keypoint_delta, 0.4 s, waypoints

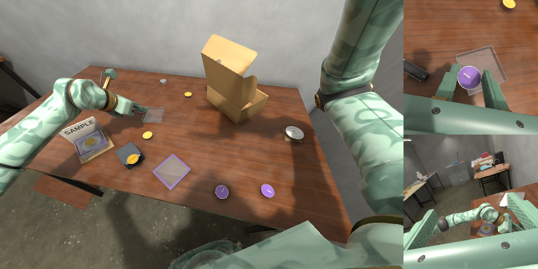R -37 -16 235, -98 7 17, 17 9 98, 110. L -249 364 422, 35 72 60, 86 0 -51, 36. Base. Camera 425, 0 79 61, 100 0 0

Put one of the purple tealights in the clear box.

R500500500 L515512495493499505500499499
